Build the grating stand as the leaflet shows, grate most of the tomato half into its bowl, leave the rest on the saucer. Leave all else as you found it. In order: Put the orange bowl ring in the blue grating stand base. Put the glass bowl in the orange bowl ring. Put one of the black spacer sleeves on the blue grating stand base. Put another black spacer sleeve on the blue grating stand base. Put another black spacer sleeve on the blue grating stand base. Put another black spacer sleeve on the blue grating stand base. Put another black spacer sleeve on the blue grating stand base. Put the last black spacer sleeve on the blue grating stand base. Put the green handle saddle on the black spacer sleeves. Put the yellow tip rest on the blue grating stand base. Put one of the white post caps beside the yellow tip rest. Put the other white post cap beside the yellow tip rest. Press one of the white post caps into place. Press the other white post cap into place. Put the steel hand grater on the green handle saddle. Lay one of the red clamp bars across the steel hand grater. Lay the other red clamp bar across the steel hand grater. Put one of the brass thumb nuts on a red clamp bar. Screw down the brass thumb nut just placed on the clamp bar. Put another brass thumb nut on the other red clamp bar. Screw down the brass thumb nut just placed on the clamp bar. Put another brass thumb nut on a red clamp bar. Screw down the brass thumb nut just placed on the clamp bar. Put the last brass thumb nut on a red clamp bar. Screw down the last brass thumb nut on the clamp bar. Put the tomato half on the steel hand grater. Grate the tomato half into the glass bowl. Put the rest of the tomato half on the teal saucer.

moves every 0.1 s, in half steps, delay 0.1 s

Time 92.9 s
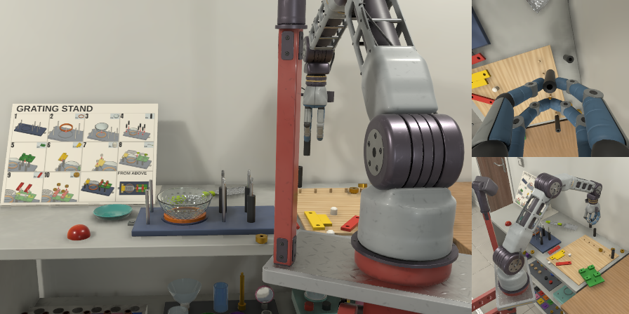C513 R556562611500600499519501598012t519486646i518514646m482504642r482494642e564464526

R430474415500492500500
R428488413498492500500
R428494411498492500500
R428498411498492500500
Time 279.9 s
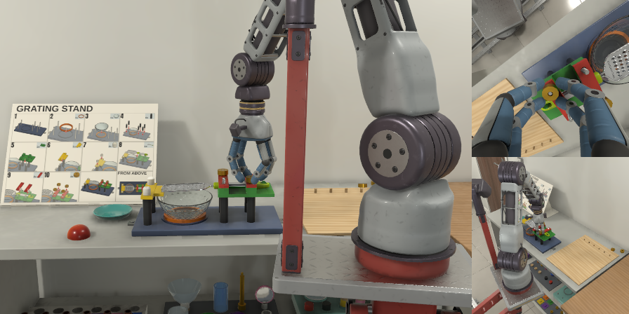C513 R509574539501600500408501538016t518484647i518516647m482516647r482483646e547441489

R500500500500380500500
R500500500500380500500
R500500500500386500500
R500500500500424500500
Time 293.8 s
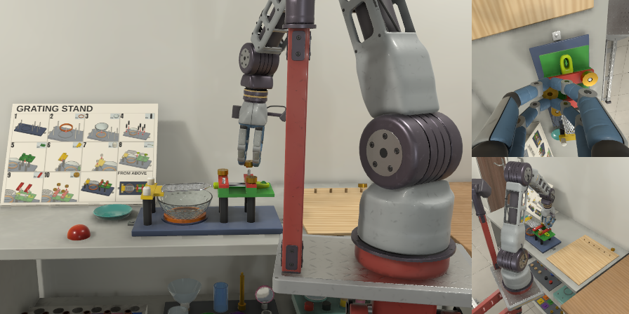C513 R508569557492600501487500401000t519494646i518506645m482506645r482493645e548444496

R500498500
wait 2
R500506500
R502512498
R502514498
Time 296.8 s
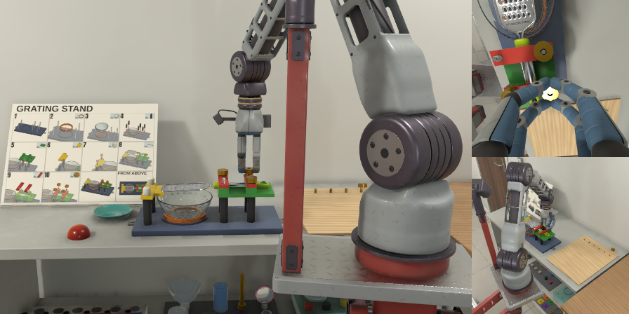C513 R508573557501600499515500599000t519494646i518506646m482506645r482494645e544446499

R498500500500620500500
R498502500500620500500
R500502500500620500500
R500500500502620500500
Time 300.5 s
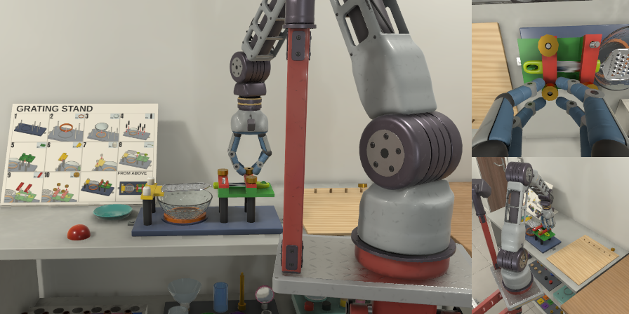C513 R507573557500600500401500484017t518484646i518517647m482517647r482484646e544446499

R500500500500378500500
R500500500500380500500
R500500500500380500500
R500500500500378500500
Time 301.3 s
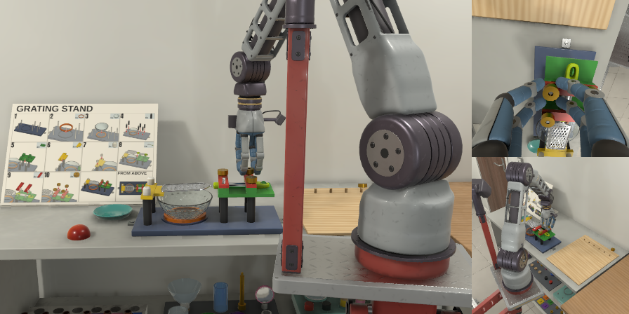C513 R508573557500600499526499404017t518484646i518517647m482517647r482484646e544446500

hold
R500500500500500500500
R500500500
hold
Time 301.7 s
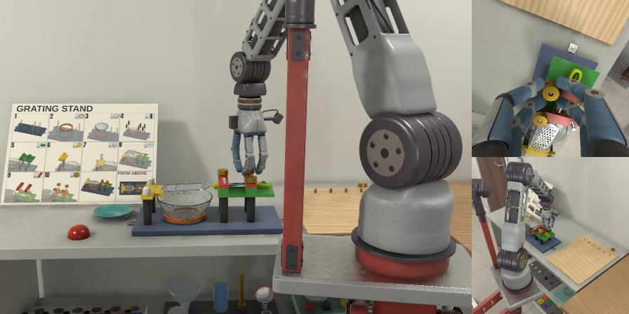C513 R508573557500600500540500408017t518484646i518517647m482517647r482484646e544446499

Rt500503500i500495499m500496499r500503500
R500500500500502500500t500505500i500494499m500494499r500505500
Ri500494500m500494500
R500500500500504500500t500505500i500495500r500505500
Rt500505500i500496500m500496500r500505500
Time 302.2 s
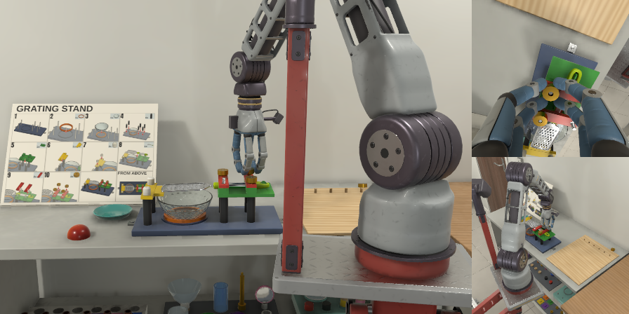C513 R508573557500600500539499408008t518488646i518512646m482512646r482488647e544446499

R500500500500504500500i500495500m500495500r500505500
R500500500500528500500t500499500i500499500m500499500r500505500
R500500500500572500500t500503498i500495498m500495498r500504498
R500500500500606500500t500508496i500489494m500489494r500510494
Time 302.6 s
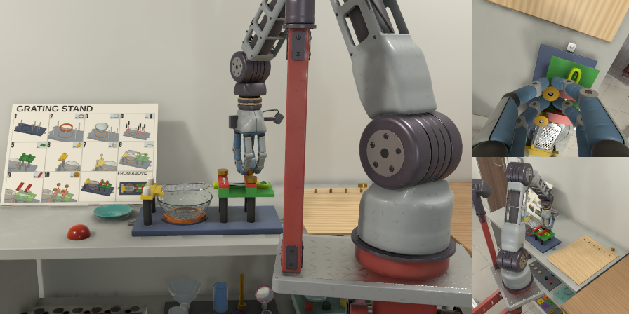C513 R508573557500600500531500405003t518491647i518509647m482510647r482492647e544446499

R500500500500618500500t500513495i500483492m500483492r500515492
R498500500500620500500t500512495i500484492m500482492r500515492
R498498500500622500500m500485493
R500498500500622500500t500510495
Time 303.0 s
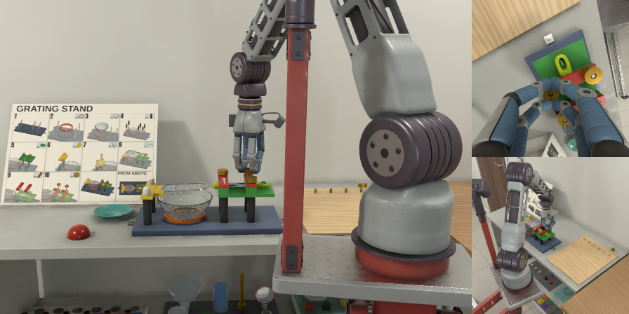C513 R508574557500600500456500410000t519495645i518504645m482505645r482498644e544446499

R500498500500622500500
R500498500500622500500
R500498500500622500500i500487493r500513494
R500498500500622500500m500486493
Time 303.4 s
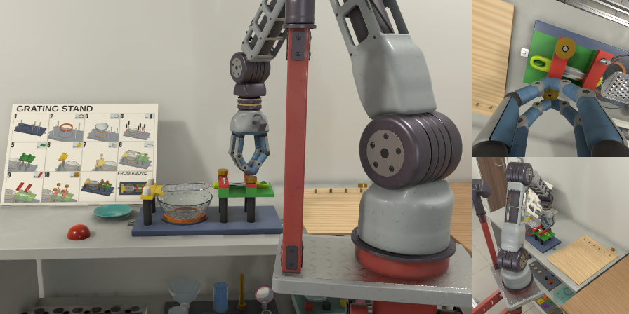C513 R508574557501600500404500473000t519496645i518503645m482504645r482498644e544446499

R500498500500622500500
R500498500500622500500i500486493r500513493
R500498500500622500500
R500500500500622500500
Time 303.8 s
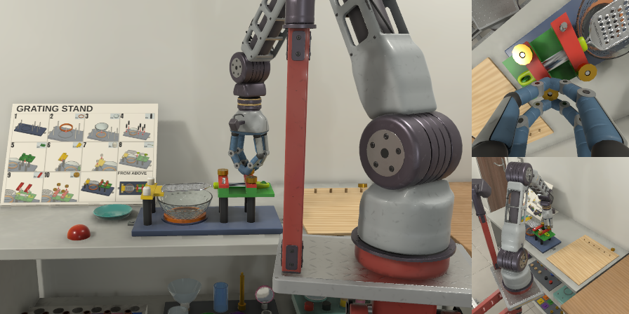C513 R508574557501600500416501555000t519496645i518503645m482504645r482498645e544446499

R500500500500620500500
R498498500500620502500
R498498500500622502500
R498498500500622500500
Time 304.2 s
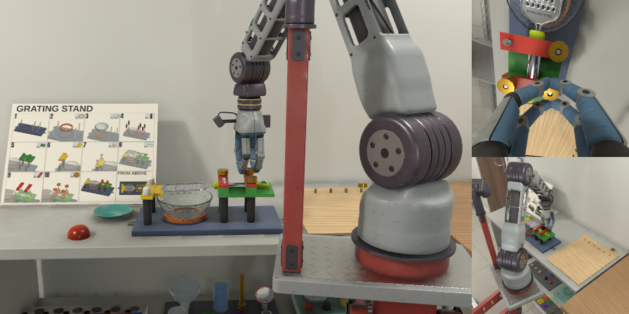C513 R508574557500600500495500600000t519496645i518503645m482504645r482498644e544446500

R498500500500622500500
R498500500500622500500
R498498500500622500500
R498500502500622500500
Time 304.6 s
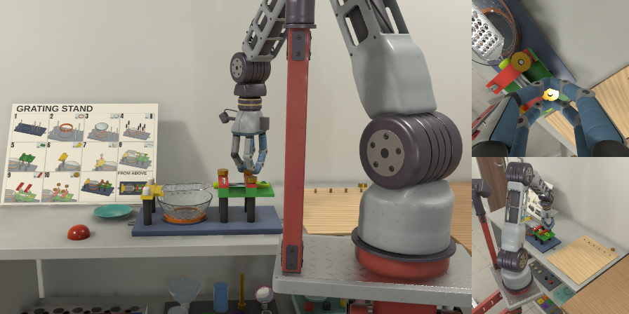C513 R508574557500600499564500577000t519496645i518503645m482504645r482498644e544446500

R498500502500622500500
R498498502500622500500
R498498502500622500500
R498500502502622500500
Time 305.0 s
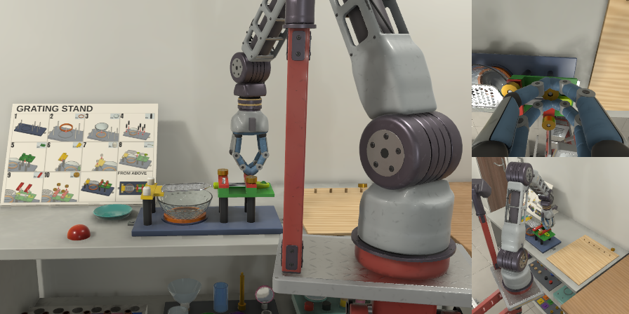C513 R508574557500600499600500492000t519496645i518503645m482505645r482498644e544446500

R500500502502620500500
R500498500500596500500
R500500502500552500500
Rt499508497i500488494m500487494r500510495
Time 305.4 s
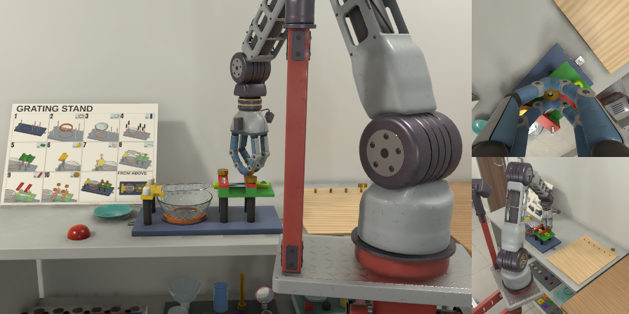C513 R508574557500600500572500431000t519496645i518503645m482505645r482498644e544446499

Rt499506497i500490495m500489495r500508496
Rt499508497i500488494m500487494r500510495
Rt499508496m500487493r500511495
R500500500500498500500t499503498i500493496m500492496r500505497
R500500500500490500500t499495500i500504500m500503500r500494501
R500500500500450500500t499489501i500512501m500510501r500487502
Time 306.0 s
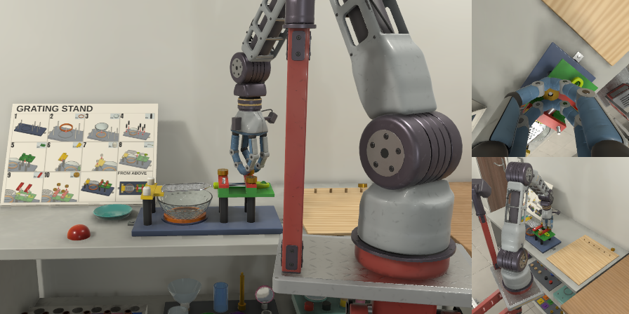C513 R508574557500600500567500426000t519496645i518503645m482505645r482498644e544446500

R500498502500408500500t499488502i500513502m500512502r500485503
R500500502500384500500t499489502i500513502m500512502r500486503
R500500500500378500500t500496501i500506501m500509501r500493501
R500500498500378500500i500501500m500502500r500499500
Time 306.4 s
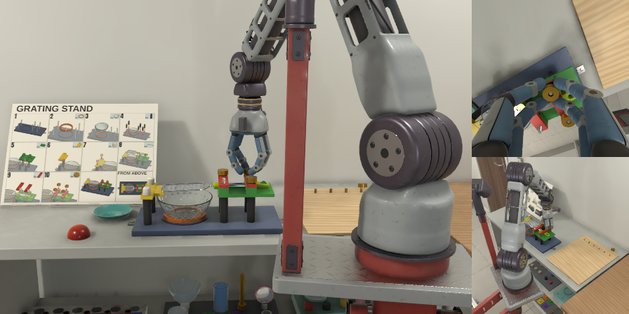C513 R508574557500600500595500469015t518484647i518515646m482515647r482485647e544446500

R500500498500378500500t500501500m500499500
R500500500500378500500
R500500500500378500500m500498500
R500500500500378500500
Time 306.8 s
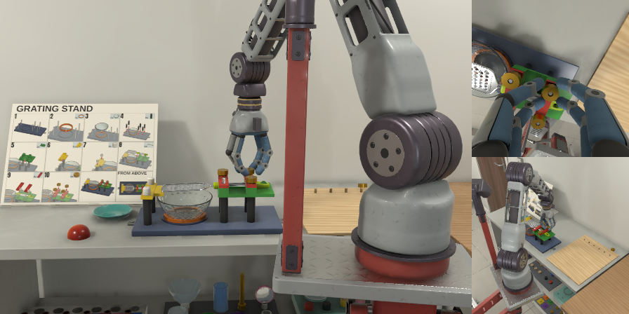C513 R508574557501600500586500551017t518483647i518517647m482517647r482483647e544446500

R500500500500378500500
R500500500500378500500
R500500500500378500500
R500500500500378500500
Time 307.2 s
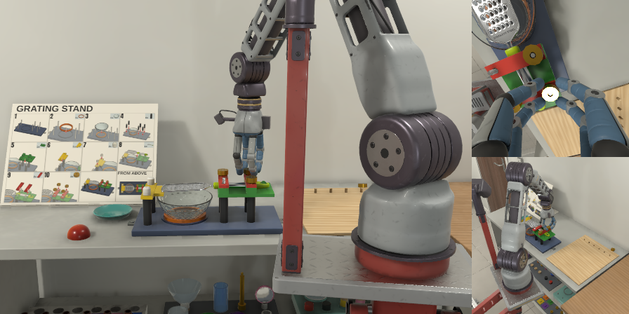C513 R508574557501600500518500598017t518483647i518517647m482516647r482484647e544446499

R500500500500378500500
R500500500500378500500
R500500500500378500500
R500500500500378500500
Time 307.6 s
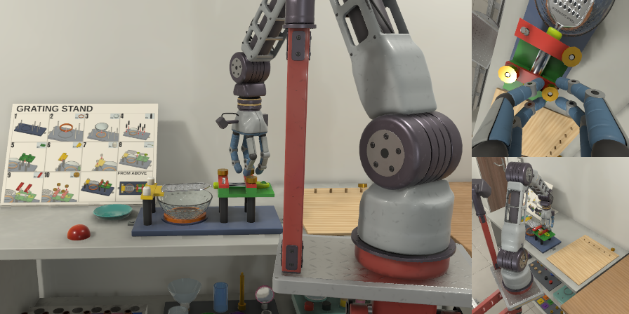C513 R508574557501600500438500578017t518483647i518516647m482516647r482484647e544446499

R500500500500378500500
R500500500500378500500
R500500500500378500500
R500500500500380500500
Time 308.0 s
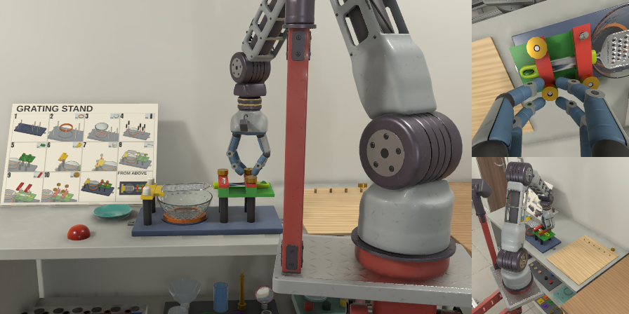C513 R507574557500600500400500505017t518483647i518516647m482516647r482484647e544446499

R500500500500380500500
R500500500500378500500
R500500500500378500500
R500500500500378500500
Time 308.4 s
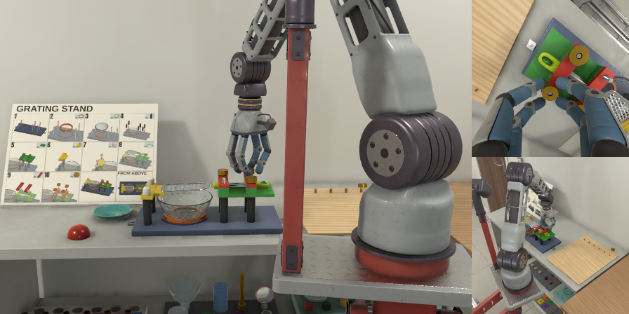C513 R508574557500600500438500422017t518483647i518516647m482516647r482484647e544446499

R500500500500378500500
R500500500500378500500
R500500500502386500500
R500500500502424500500
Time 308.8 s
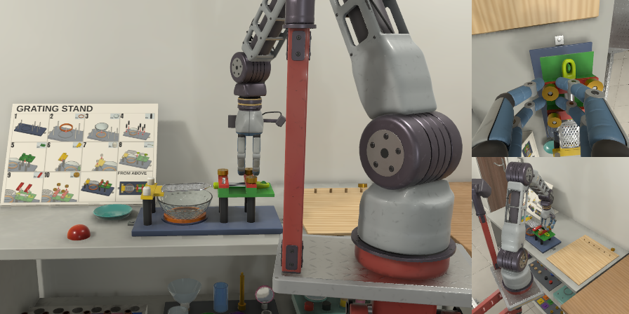C513 R508574557500600499507499400017t518483647i518516647m482516647r482484647e544446500

hold
hold
hold
Rt500505500i500497500m500496500r500504500
R500500500500502500500t500506500i500495500m500495500r500506500
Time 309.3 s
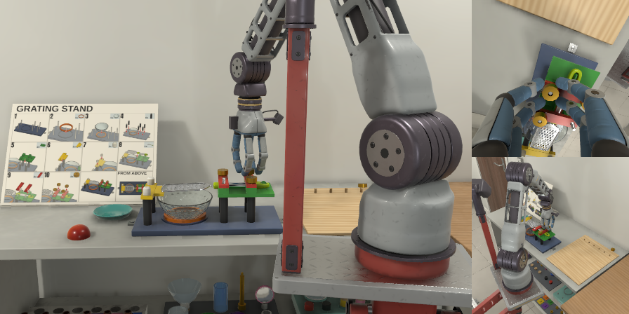C513 R508574557500600500539500408017t518483647i518516647m482516647r482484647e544446499

R500500500500504500500t500506500m500494500
Rt500506500i500495500m500494500r500506500
R500500500500502500500t500506500i500495500m500494500r500506500
R500500500500510500500t500501499i500495500m500494499r500506499
